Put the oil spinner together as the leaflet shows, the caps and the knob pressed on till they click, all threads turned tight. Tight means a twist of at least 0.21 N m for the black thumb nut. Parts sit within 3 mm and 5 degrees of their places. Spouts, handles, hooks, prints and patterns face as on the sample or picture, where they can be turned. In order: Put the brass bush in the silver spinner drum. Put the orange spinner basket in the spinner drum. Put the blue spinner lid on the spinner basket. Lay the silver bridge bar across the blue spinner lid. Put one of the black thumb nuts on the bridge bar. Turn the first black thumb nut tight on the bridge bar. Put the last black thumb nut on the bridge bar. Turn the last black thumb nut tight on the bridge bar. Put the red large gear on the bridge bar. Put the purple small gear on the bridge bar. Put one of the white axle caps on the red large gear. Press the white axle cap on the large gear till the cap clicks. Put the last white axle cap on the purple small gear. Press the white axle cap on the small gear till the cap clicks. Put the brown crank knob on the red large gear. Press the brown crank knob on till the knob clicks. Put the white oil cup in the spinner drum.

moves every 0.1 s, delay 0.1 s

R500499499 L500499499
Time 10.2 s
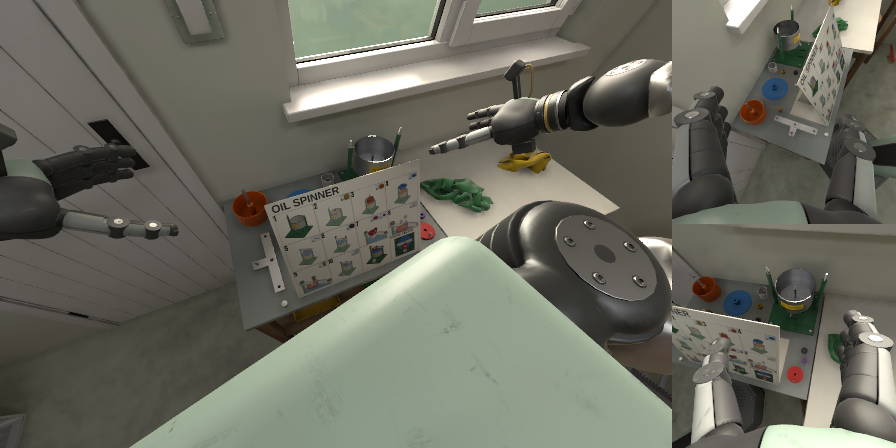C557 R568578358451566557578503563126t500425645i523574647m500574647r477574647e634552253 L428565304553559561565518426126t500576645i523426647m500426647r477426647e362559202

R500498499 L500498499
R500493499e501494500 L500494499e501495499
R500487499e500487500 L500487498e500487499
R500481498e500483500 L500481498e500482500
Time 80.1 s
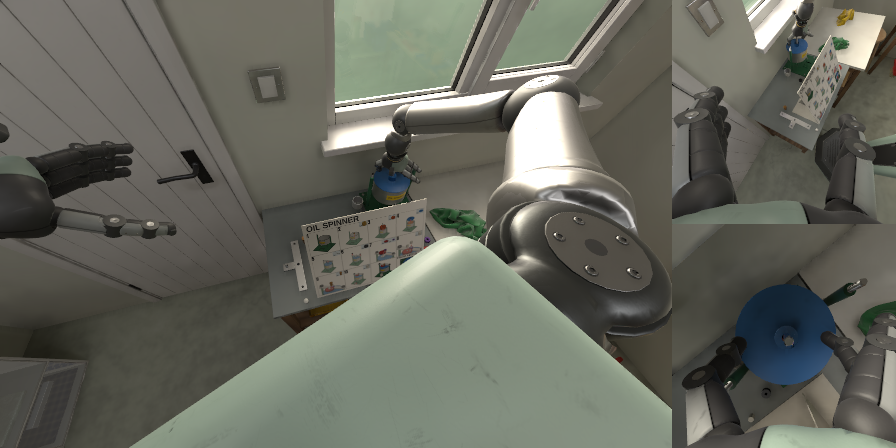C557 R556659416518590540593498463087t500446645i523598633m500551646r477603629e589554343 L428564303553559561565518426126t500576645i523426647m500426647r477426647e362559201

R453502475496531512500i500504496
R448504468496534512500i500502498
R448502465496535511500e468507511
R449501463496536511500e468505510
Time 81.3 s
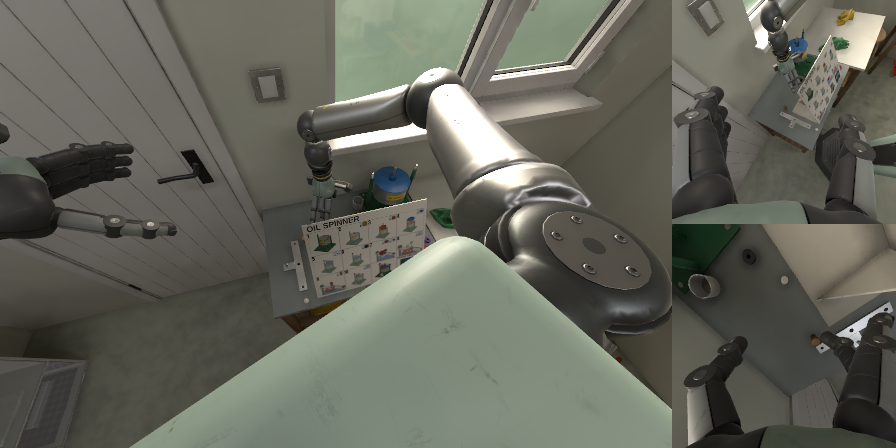C557 R489661371510599494455499411087t500447645i523596635m500551646r477603629e542555353 L428564303553559561565518426126t500576645i523426647m500426647r477426647e363559201

R451500464493537498500e456506494
R450501464493537497500e456509491
R453503465493535496500e457509489
R458506467493532495500e462511486
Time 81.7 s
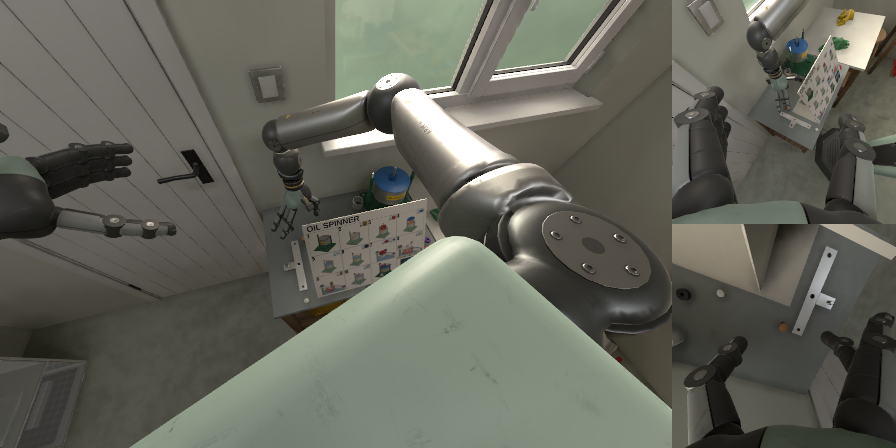C557 R470662357508598480419495442087t500447645i523596635m500551646r477603629e529557351 L428564303553559561565518426126t500576645i523426647m500426647r477426647e363559201

R467510470494526495500e467515487
R478520474496518497500
R490537476499509499500
R501549480
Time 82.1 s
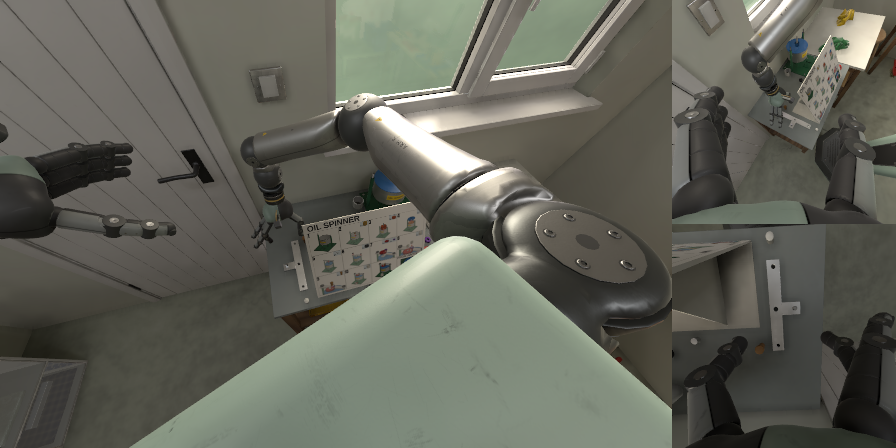C557 R456671344506595471404498473087t500447645i523596635m500551646r477603629e515566345 L428564303553559561565518426126t500576645i523426647m500426647r477426647e363558202

R508552485
R509544492
R506536495
R503523498
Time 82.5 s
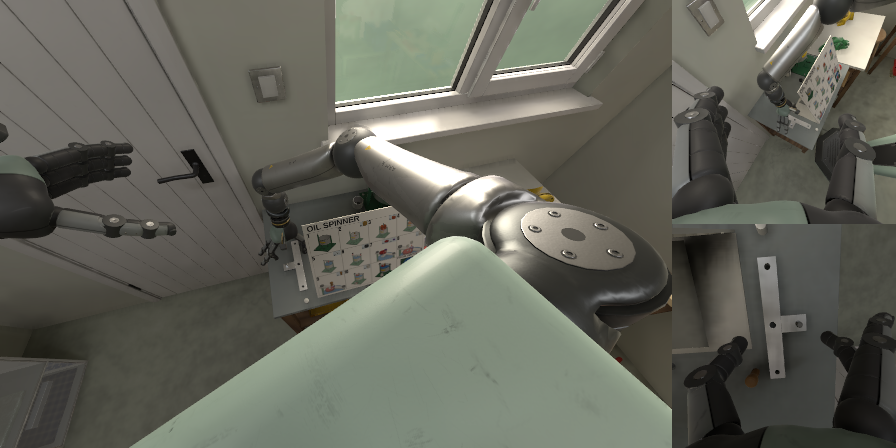C557 R458690339506595471404498474087t500447645i523596635m500551646r477603629e513576341 L428564303553559561565518426126t500576645i523426647m500426647r477426647e363558201

R502509499
hold
hold
hold
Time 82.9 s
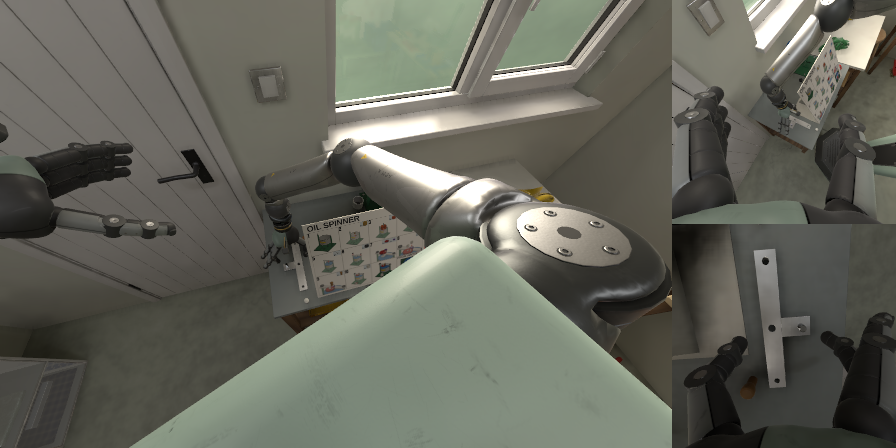C557 R459694339505596471404497473087t500447645i523596635m500551646r477603629e511580339 L428564303553559561565518426126t500576645i523426647m500426647r477426647e363558202

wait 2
R502499500
hold
R502499500
hold
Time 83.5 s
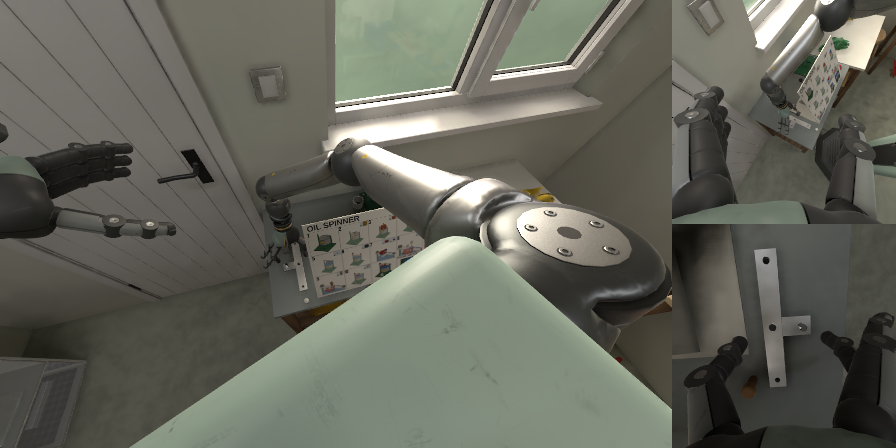C557 R459694339505596471404497473087t500447645i523596635m500551646r477603629e512580339 L428564303553559561565518426126t500576645i523426647m500426647r477426647e363558201

hold
R501500500
R500502499
R499504498
R500504499
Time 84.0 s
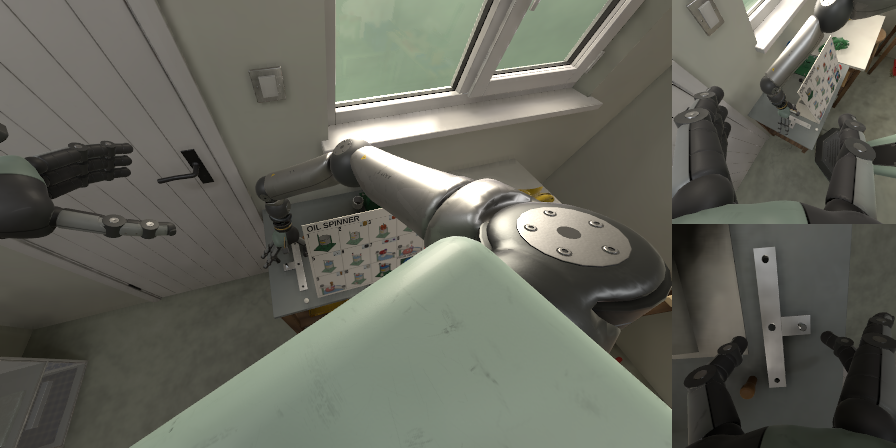C557 R458695339505596471404497473087t500447645i523596635m500551646r477603629e511581339 L428564303553559561565518426126t500576645i523426647m500426647r477426647e363558201

R501504499
R501505499
R501505499
R502505499
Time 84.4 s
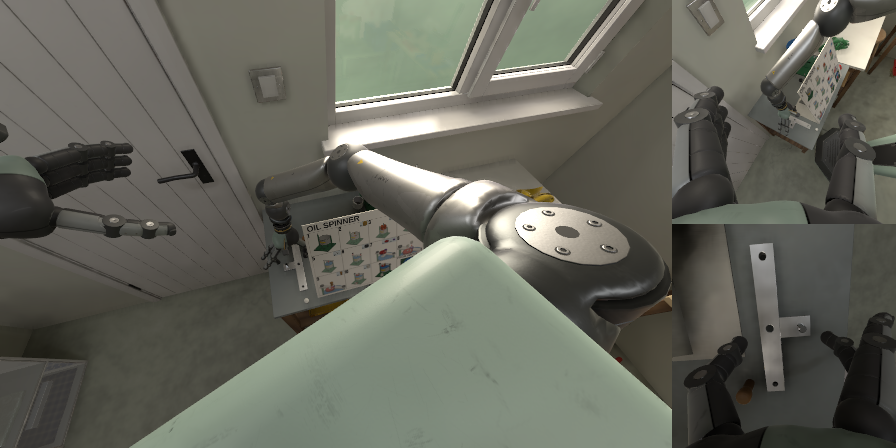C557 R458697339505596471404497473087t500447645i523596635m500551646r477603629e510582337 L428564303553559561565518426126t500576645i523426647m500426647r477426647e363558202

R502505499
R501504500
R501504500
R501504499
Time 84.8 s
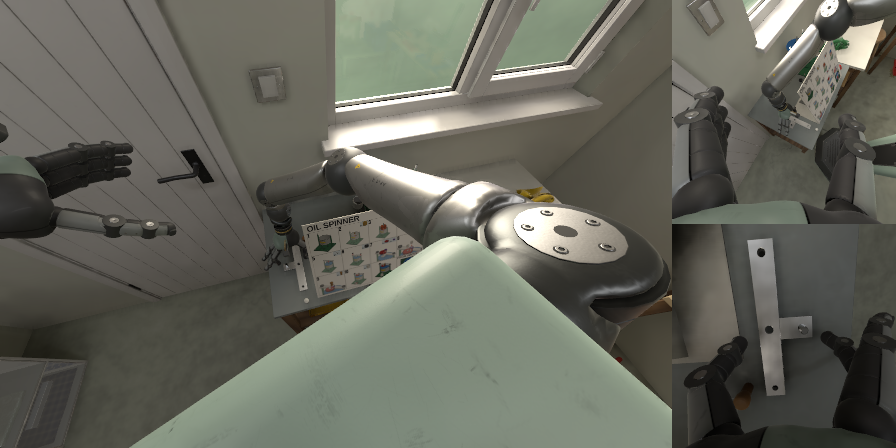C557 R458699339505596471404497473087t500447645i523596635m500551646r477603629e508584336 L428564303553559561565518426126t500576645i523426647m500426647r477426647e363558202

R501505499
R502505499
R502504499
R502504500
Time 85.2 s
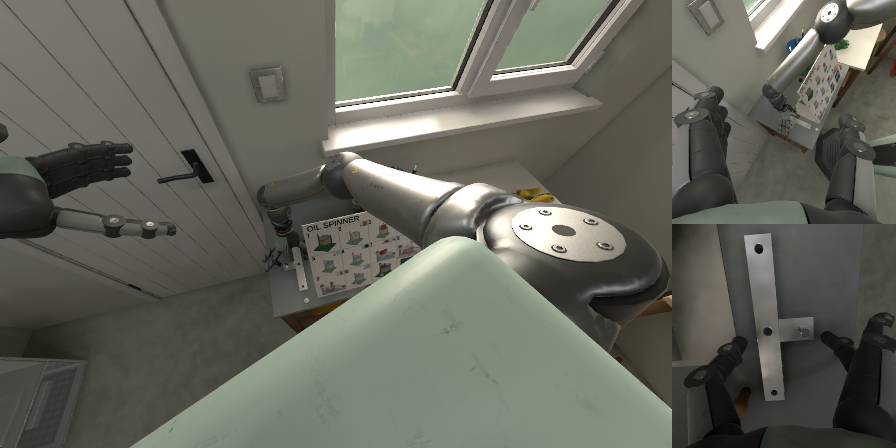C557 R458702339505596471404497473087t500447645i523596635m500551646r477603629e507586334 L428564303553559561565518426126t500576645i523426647m500426647r477426647e363558202

R501504499
R501504499
R501504499
R502505499
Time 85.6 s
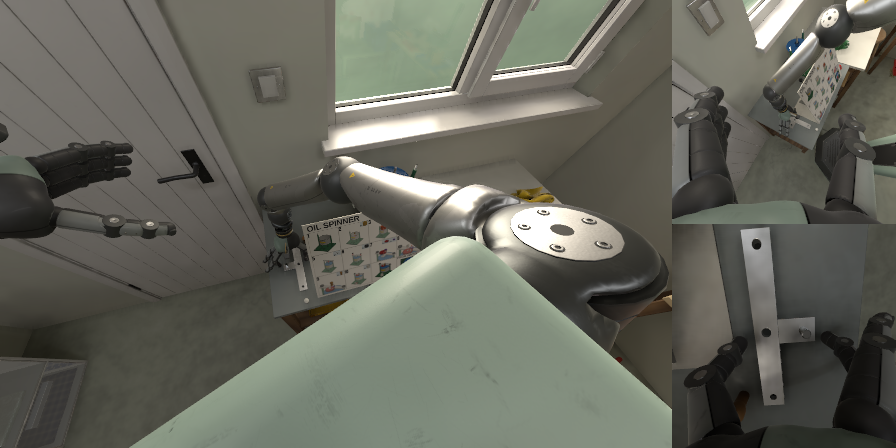C557 R458704339505596471404497473087t500447645i523596635m500551646r477603629e506587332 L428564303553559561565518426126t500576645i523426647m500426647r477426647e363558202

R502505499
R502499499
hold
hold
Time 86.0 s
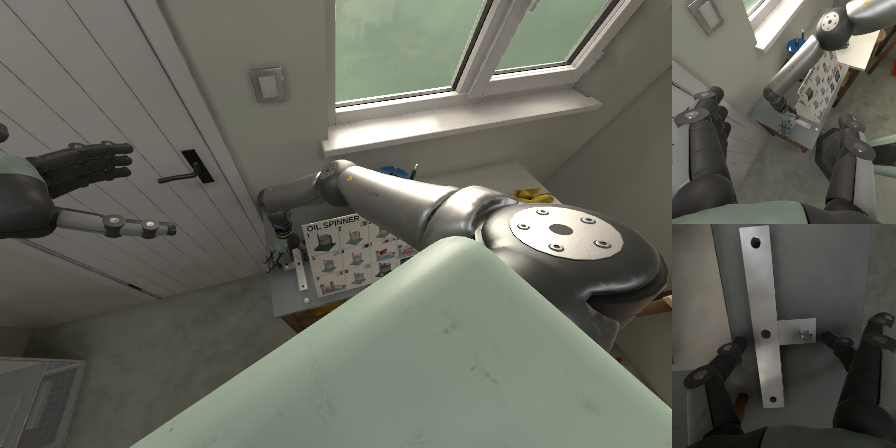C557 R458705339506596471404498473087t500447645i523596635m500551646r477603629e505588332 L428564303553559561565518426126t500576645i523426647m500426647r477426647e363559202

hold
hold
hold
R502497499t500501500i500507494m500498500
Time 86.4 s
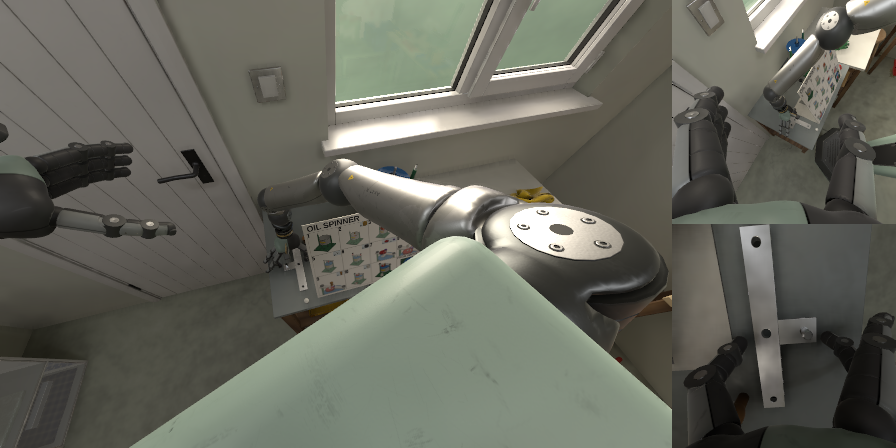C557 R458705339506596471404498473087t500447645i523596635m500551646r477603629e505588332 L428564303553559561565518426126t500576645i523426647m500426647r477426647e363558202

R502496499t500505500m500495500
R502497500t500508500m500491500
Rt500511500m500489500
Rt500509500m500488500
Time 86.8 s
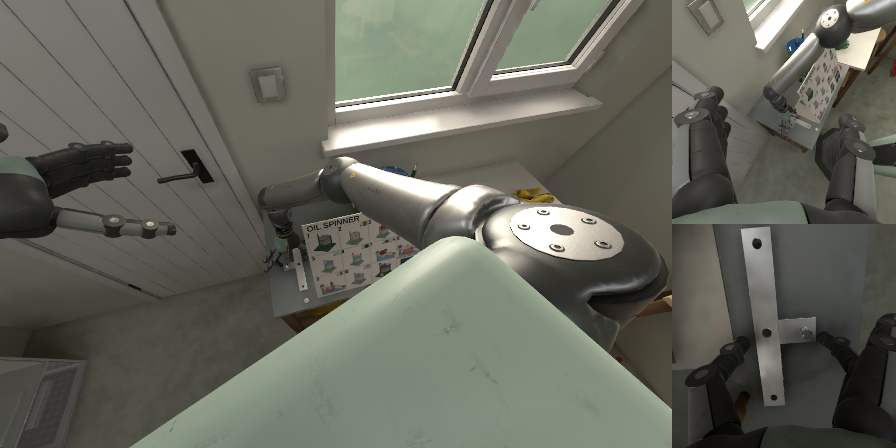C557 R458704339505596471404497473076t500451645i523601631m500545646r477603629e506587332 L428564303553559561565518426126t500576645i523426647m500426647r477426647e363558202

Rt500507500m500488500
Rt500506500m500495500
Rt500507500m500500501
Rt500505499i500500499m500491499r500498501
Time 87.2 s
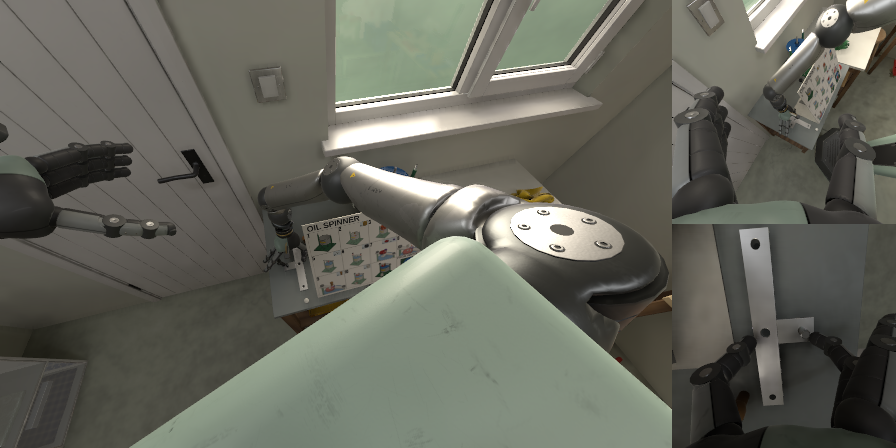C557 R458704339505596471404497473062t500458645i523601631m500537646r477603629e506587333 L428564303553559561565518426126t500576645i523426647m500426647r477426647e363558202

Rt500503500i500499501r500497503
Rt500504499i500498501m500488498r500495504
Rt500505499i500499501m500488498r500494505
Rt500506499i500498501m500487498
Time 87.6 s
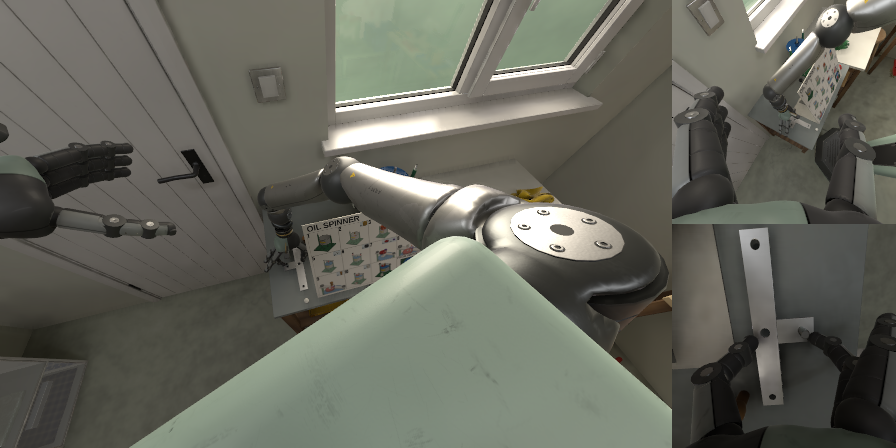C557 R458704339505596471404497473058t500461645i523598633m500536646r477599632e506587333 L428564303553559561565518426126t500576645i523426647m500426647r477426647e363559202

Rt500506500i500495504m500487498r500495504
Rt500506500i500496503m500487498r500495503
Rt500507499i500495504m500486497r500496503
Rt500508499i500496503m500485497r500496502
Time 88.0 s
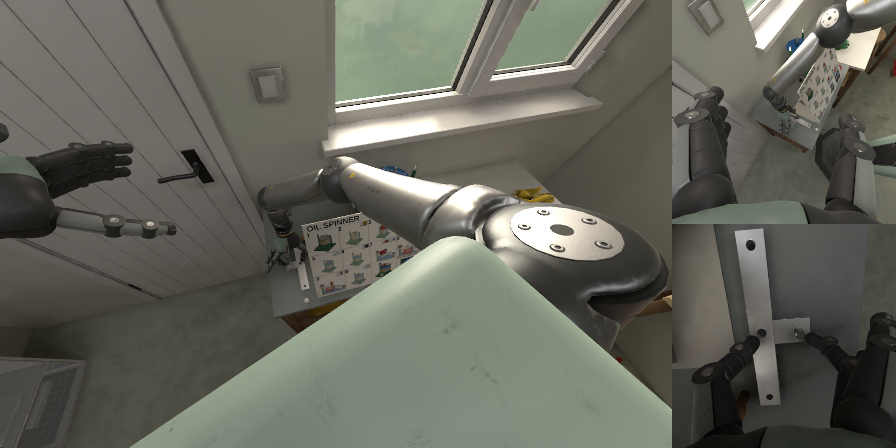C557 R458704339506596471404498473053t500462645i523595636m500533646r477592637e506587333 L428564303553559561565518426126t500576645i523426647m500426647r477426647e363558202

Rt500509499m500484496r500496503
Rt500510499m500483496r500496502
Rt500511498i500498501m500481495r500496502
hold
Rt500513498i500497502m500479494r500497502
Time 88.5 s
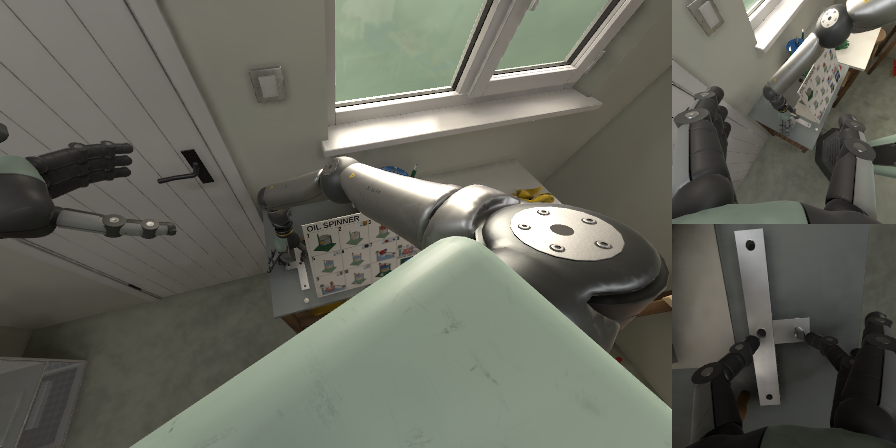C557 R458704340506596471404498473053t500462645i523590639m500533646r477586641e506587333 L428564303553559561565518426126t500576645i523426647m500426647r477426647e363559202

Rt500514498i500496502m500477494r500497502
R502499499t500515497i500495503m500476493r500496502
R502489500t500516497m500475492r500496502
R503477504t500517497i500495502m500474492r500496502
R506467515i500496502m500473492
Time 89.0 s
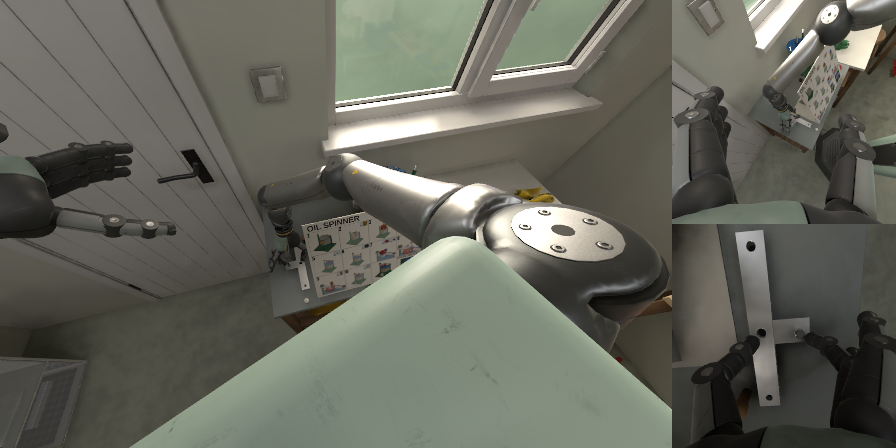C557 R458701340506596471404497473053t500462645i523585642m500532646r477582643e507586334 L428564303553559561565518426126t500576645i523426647m500426647r477426647e363558202

R511463526i500496502r500497501
R515463537i500496502
R517466542
R518467547
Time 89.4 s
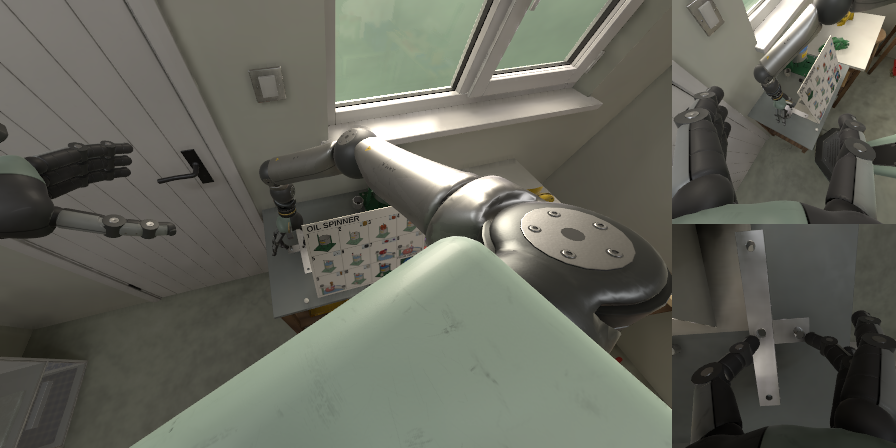C557 R463686352505596471404497473053t500462645i523580644m500532646r477578644e513577341 L428564303553559561565518426126t500576645i523426647m500426647r477426647e363558201

R517469545499499500500
R515468542500494501500
R513468536502489501500e483484495
R514462535503483502500
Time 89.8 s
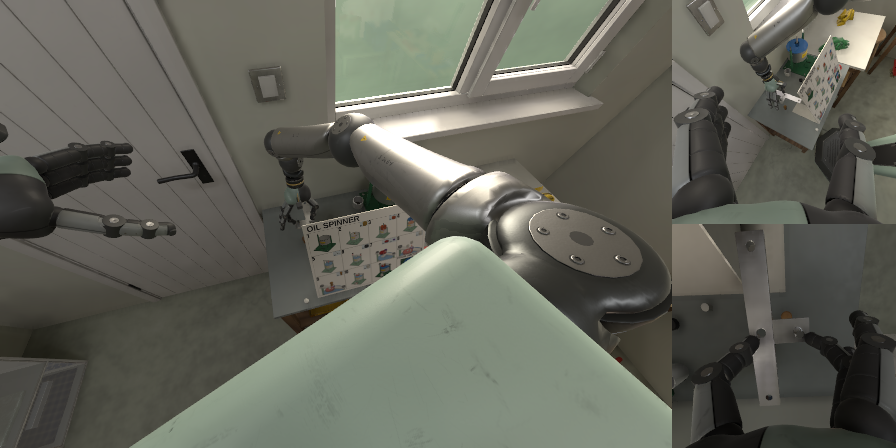C557 R469673372506596471405496468053t500461645i523579645m500532646r477578644e510570342 L428564303553559561565518426126t500576645i523426647m500426647r477426647e363558201

R518458532503479502500
R531464526503477502500
R545474520503476501500
R555484516502476501500
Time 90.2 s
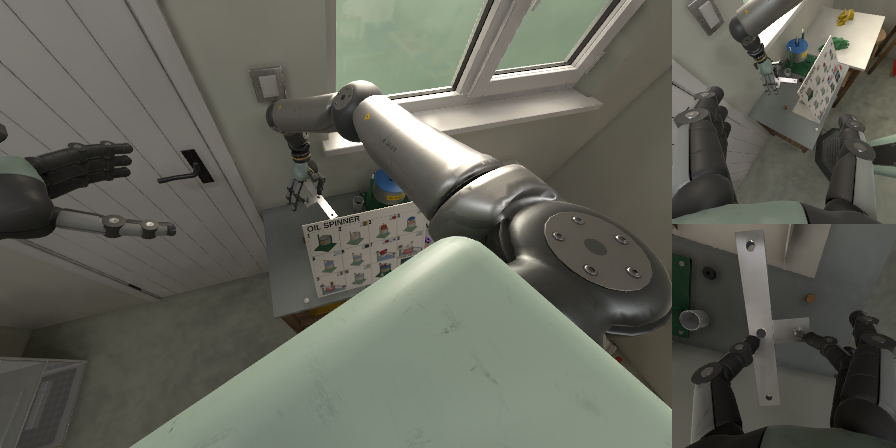C557 R480658386511597479421496439053t500461645i523579645m500532646r477578644e513557345 L428564303553559561565518426126t500576645i523426647m500426647r477426647e363558201

R558489513502476501500
R558491512502477500500e543485510
R557492512501477500500e542492508
R557492512501476499500e538492504
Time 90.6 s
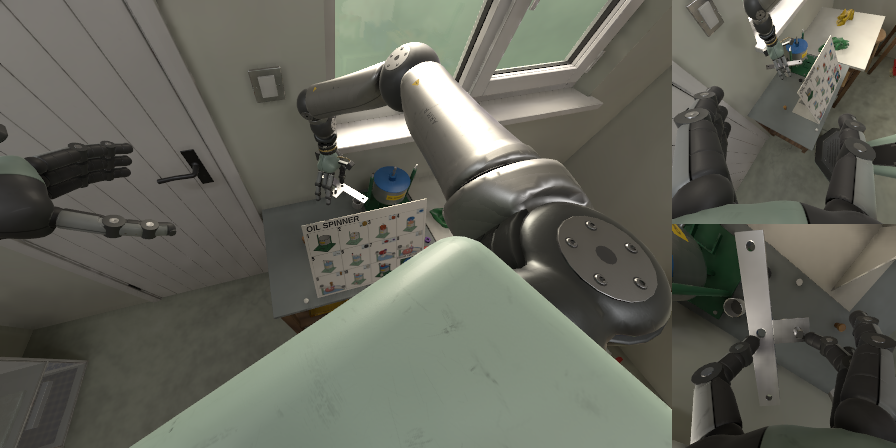C557 R503653392516598487447497415053t500461645i523579645m500532646r477578644e533546352 L428564303553559561565518426126t500576645i523426647m500426647r477426647e362559201

R556492511501476498500e537493502
R556492511500477498500e537494500
R557493511500476498500e539496498
R558492512500476498500e539498496
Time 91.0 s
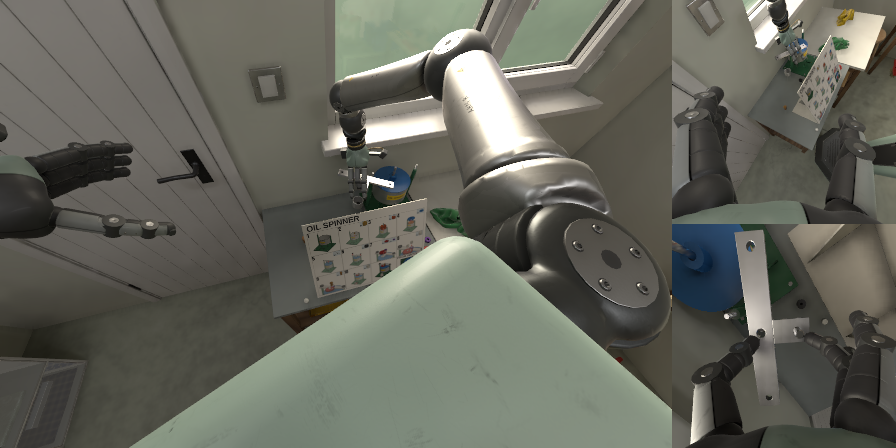C557 R528650398522597494480499402053t500461645i523579645m500532646r477578644e551542353 L428563303553559561565518426126t500576645i523426647m500426647r477426647e363558201

R557492511499477497500e536501495
R551493510499479496500
R544494509500481497500
R534495507500485497500e522503494
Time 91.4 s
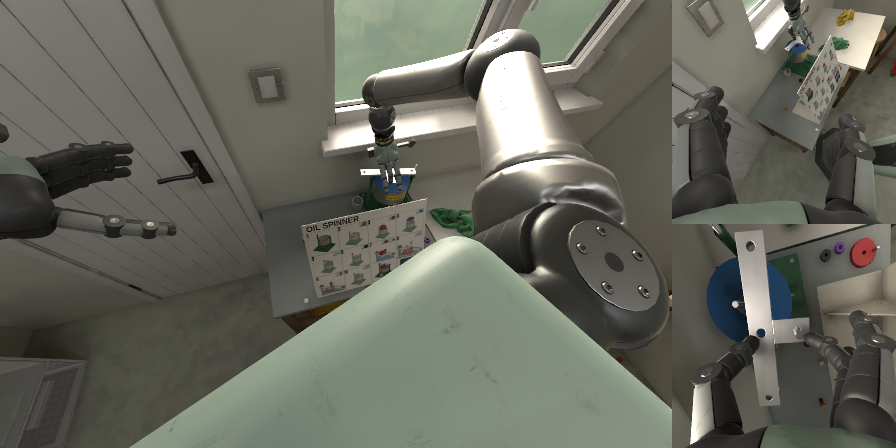C557 R551648403527596501513498401053t500461645i523579645m500532646r477578644e568542350 L428564303553559561565518426126t500576645i523426647m500426647r477426647e362559201

R525495504500489498500
R514497502
R504497500500498499500
hold
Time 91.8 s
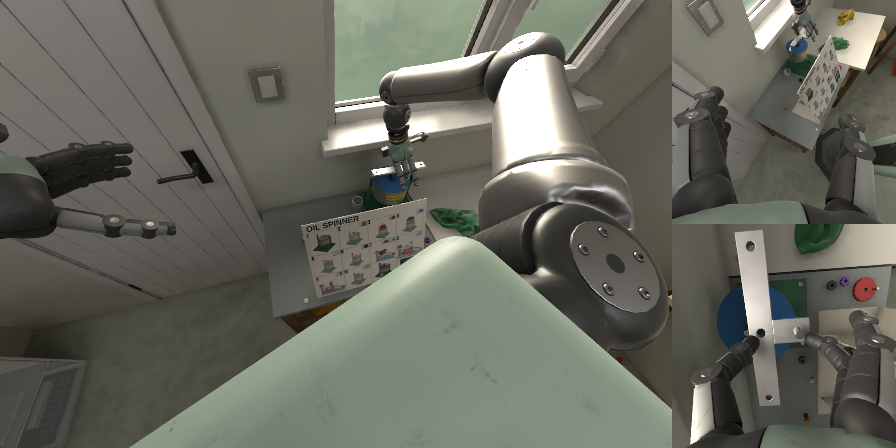C557 R560647405528596505526497404053t500461645i523579645m500532646r477578644e576542348 L428564303553559561565518426126t500576645i523426647m500426647r477426647e362559201

hold
hold
hold
R500498498
R499498498
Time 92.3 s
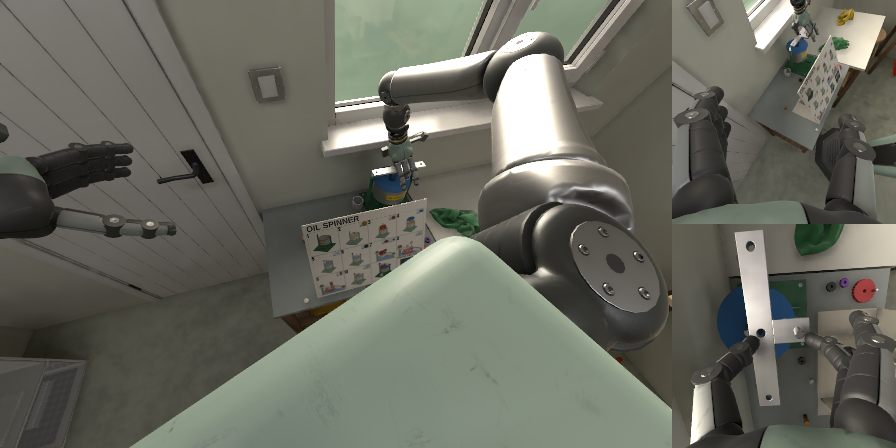C557 R560647405529596505527497404053t500461645i523579645m500532646r477578644e576542348 L428564303553559561565518426126t500576645i523426647m500426647r477426647e362558201

hold
hold
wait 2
R500499499
R499499501501500500500
